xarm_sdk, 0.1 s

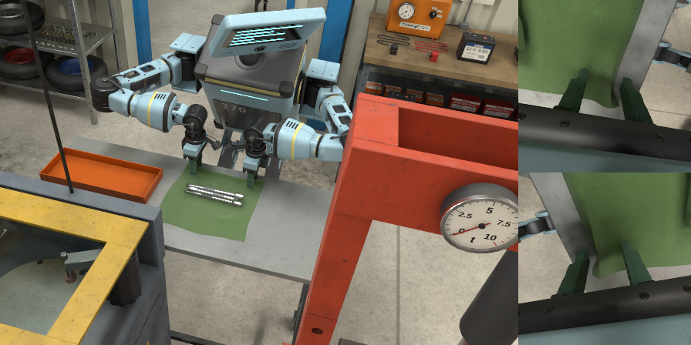R 359 -108 18, 0 0 -100, 100 0 0, 44. L 357 98 19, -1 0 -100, -100 0 1, 44. Base. Camera 1513 352 1072, -74 -15 -65, -26 96 8
right.set_servo_cartesian([359.4, -108.2, 18.4, -179.7, 0.0, 90.1])
right.set_gripper_position(339)
left.set_servo_cartesian([356.6, 97.5, 19.3, 179.6, -0.3, -90.2])
left.set_gripper_position(337)
base.move(0.0, 0.0, 0.0)

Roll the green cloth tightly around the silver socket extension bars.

right.set_servo_cartesian([359.5, -108.3, 13.9, -179.7, -0.1, 90.1])
left.set_servo_cartesian([356.4, 97.4, 14.0, 179.5, -0.3, -90.2])
